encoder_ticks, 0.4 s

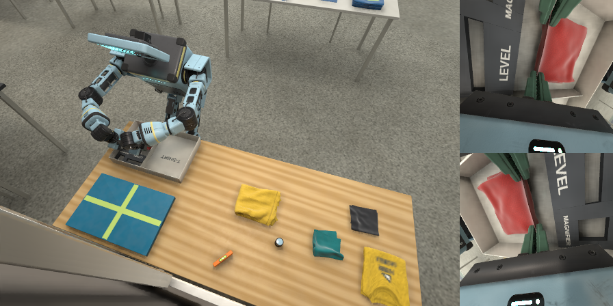R joints 116 12 -82 67 104 -98 -33, 540 -30 34, -36 16 -92, 93 1 -36, 4. L joints 123 18 -94 72 113 -92 -35, 536 69 33, -36 -14 -92, -93 -1 36, 3. Torso joints 313. Base. Camera 1069 810 1136, -50 -19 -84, -33 94 -2
3373,2186,1115,2805,3230,933,1675,4,3448,2254,981,2865,3332,997,1652,3,313,0,0,2048

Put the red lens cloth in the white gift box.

3386,2191,1100,2814,3222,951,1678,29,3450,2260,977,2874,3313,1010,1649,28,313,0,0,2048
